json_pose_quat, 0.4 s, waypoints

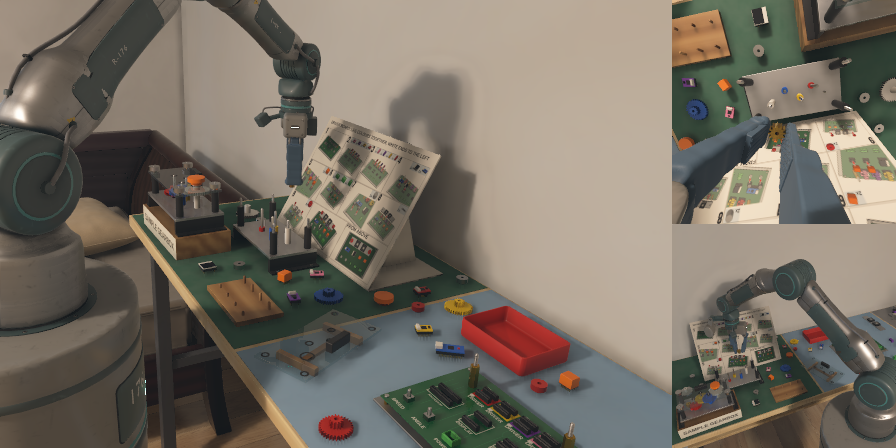R 399 538 972, 0 -1 -100, 4 100 -1, 19. Base. Camera 355 -786 1363, 10 93 -35, 100 -9 5
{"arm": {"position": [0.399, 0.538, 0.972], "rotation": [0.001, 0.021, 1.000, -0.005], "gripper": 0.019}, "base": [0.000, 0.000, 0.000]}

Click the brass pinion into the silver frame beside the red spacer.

{"arm": {"position": [0.348, 0.605, 0.897], "rotation": [0.000, -0.240, 0.971, -0.001], "gripper": 0.012}}
